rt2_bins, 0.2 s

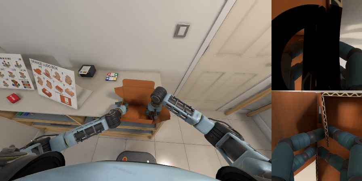R 412 -94 838, 0 1 -100, 0 100 1, 0, tips 18 7 122, 19 20 130, -19 7 126, -19 -7 126. L 455 125 845, 75 -4 -66, 5 100 0, 3, tips 18 12 130, 19 -8 131, -19 -8 129, -19 12 130. Base. Head 4 52. Camera 128 6 1446, 62 4 -79, 7 -100 0

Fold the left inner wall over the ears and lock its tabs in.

0 128 128 128 128 128 128 255 128 128 128 128 128 128 128 128 128 128 128 128 128 128 129 128 128 128 255 128 128 128 128 128 128 128 128 128 128 128 129 128 128 128 128 128
